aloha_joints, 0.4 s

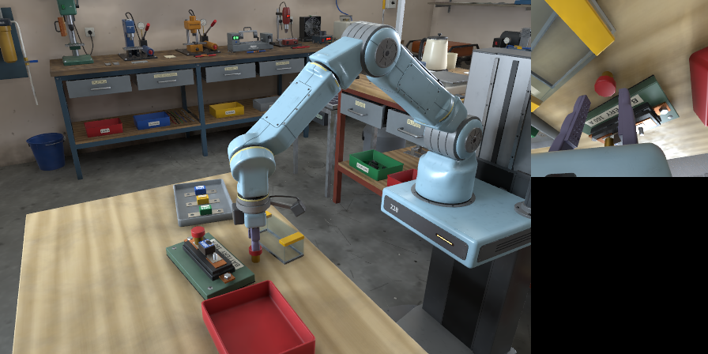R joints -6 48 -4 83 -11 58 1, 655 47 907, 0 1 -100, 26 96 1, 40. Torso joints 527. Base. Camera 946 729 1399, -38 -82 -42, -90 43 -2
[-0.112, 0.838, -0.062, 1.446, -0.197, 1.010, 0.020, 0.56, 0.527, 0.000, 0.000, 0.000]

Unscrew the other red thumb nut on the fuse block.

[-0.141, 0.852, -0.226, 1.254, -0.141, 1.245, 0.391, 0.56, 0.527, 0.000, 0.000, 0.000]
